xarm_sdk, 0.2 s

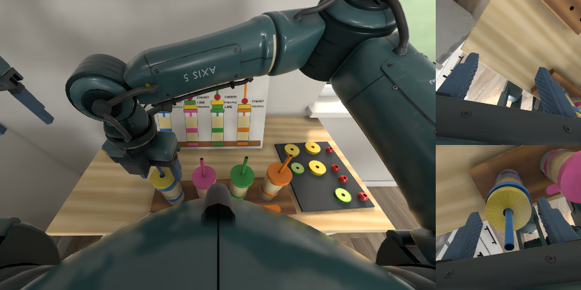R 270 131 173, 0 0 -100, -10 -100 0, 69. L 339 412 269, -1 0 -100, 42 -91 0, 71. Base. Head 0 50. Camera 106 0 472, 64 0 -77, 0 -100 0
right.set_servo_cartesian([270.2, 130.9, 173.4, 179.8, -0.3, -5.5])
right.set_gripper_position(536)
left.set_servo_cartesian([338.6, 412.3, 268.8, -179.8, 0.3, 24.9])
left.set_gripper_position(552)
base.move(0.0, 0.0, 0.0)
head.move(0.1, 49.9)

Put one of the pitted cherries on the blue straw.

right.set_servo_cartesian([270.7, 129.9, 209.0, 179.8, -0.3, -5.6])
left.set_servo_cartesian([338.5, 412.3, 268.8, -179.8, 0.3, 24.9])
base.move(-0.1, 0.0, 0.0)
